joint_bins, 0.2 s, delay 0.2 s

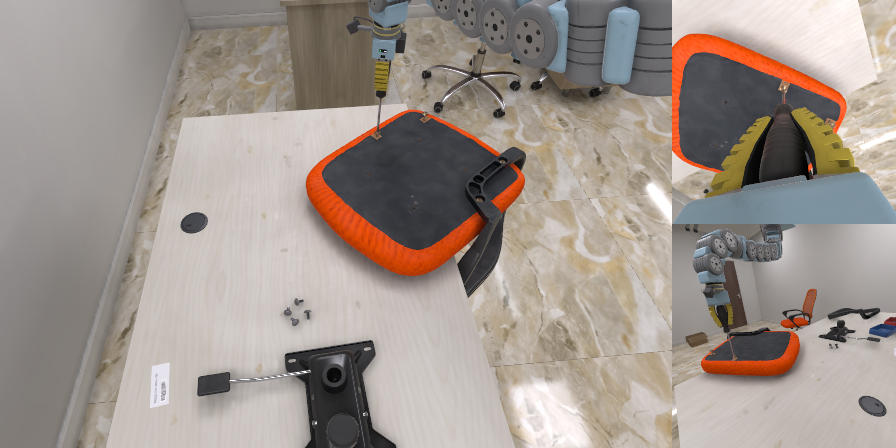R joints -29 24 15 5 9 -31 128, 790 93 246, 1 0 -100, 81 -59 1, 17. Torso joints 424. Base. Camera -20 592 854, 57 -25 -78, -43 -90 -2

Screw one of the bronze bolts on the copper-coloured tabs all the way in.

146 124 117 135 125 123 57 12 128 128 128 128
